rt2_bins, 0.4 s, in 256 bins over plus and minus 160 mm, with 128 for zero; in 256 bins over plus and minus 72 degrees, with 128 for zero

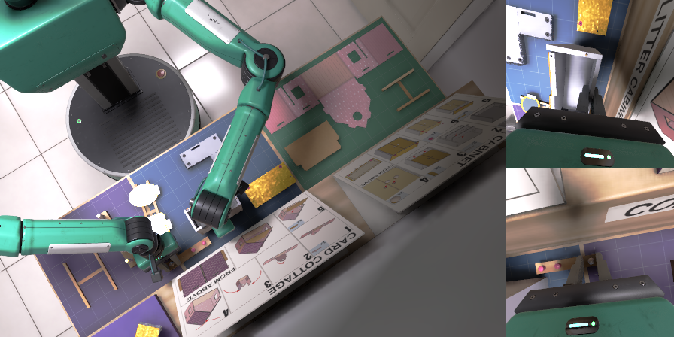R 715 -73 45, 42 1 -91, 2 -100 0, 24. L 684 109 125, 0 0 -100, 100 0 0, 5. Base. Camera 821 137 1288, -17 10 -98, 53 85 0

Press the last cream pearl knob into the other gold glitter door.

0 128 128 123 128 128 128 199 128 128 128 128 128 128 255 128 128 128
